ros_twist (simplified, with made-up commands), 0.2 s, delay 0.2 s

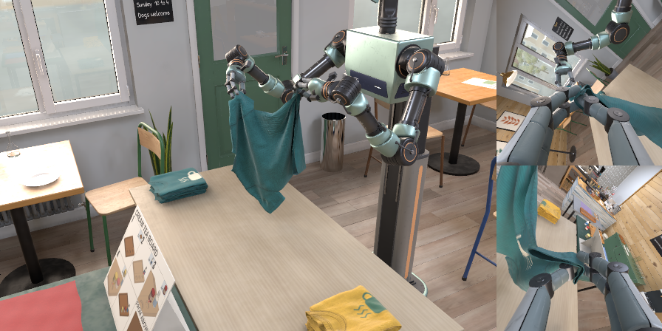R 641 -142 517, 38 82 -43, 75 0 66, 0, tips 0 -5 146, 12 4 147, -12 6 149. L 495 82 568, 15 -97 -20, -53 9 -85, 0, tips 0 5 146, 12 -6 148, -12 -3 147. Base. Camera 1296 1444 1035, -36 -83 -43, -91 42 -4

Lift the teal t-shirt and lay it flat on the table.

right_twist: {linear: {x: 0.000, y: 0.000, z: 0.000}, angular: {x: 0.00, y: 0.00, z: 0.00}}
right_gripper: {position: 0.000}
right_thumb: {thumb_x: 0.000, thumb_y: 0.000, thumb_z: 0.000}
right_index: {index_x: 0.000, index_y: 0.000, index_z: 0.000}
right_middle: {middle_x: 0.000, middle_y: 0.000, middle_z: 0.000}
left_twist: {linear: {x: 0.000, y: 0.000, z: 0.000}, angular: {x: 0.00, y: 0.00, z: 0.00}}
left_gripper: {position: 0.000}
left_thumb: {thumb_x: 0.000, thumb_y: 0.000, thumb_z: 0.000}
left_index: {index_x: 0.000, index_y: 0.000, index_z: 0.000}
left_middle: {middle_x: 0.000, middle_y: 0.000, middle_z: 0.000}
cmd_vel: {linear: {x: 0.000, y: 0.000}, angular: {z: 0.00}}
